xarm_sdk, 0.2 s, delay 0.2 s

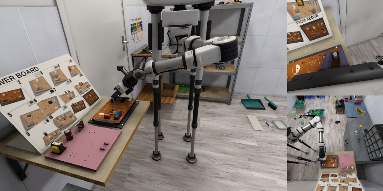R 514 -341 34, -21 -70 -69, -96 29 0, 23. Base. Camera 1258 -48 437, -87 -16 -47, -15 99 -6
arm.set_servo_cartesian([514.2, -340.8, 33.6, -179.7, -46.7, -106.9])
arm.set_gripper_position(181)
base.move(0.0, 0.0, 0.0)

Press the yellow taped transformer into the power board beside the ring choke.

arm.set_servo_cartesian([514.3, -340.7, 55.0, -179.8, -46.6, -107.0])
base.move(0.0, -0.1, 0.0)
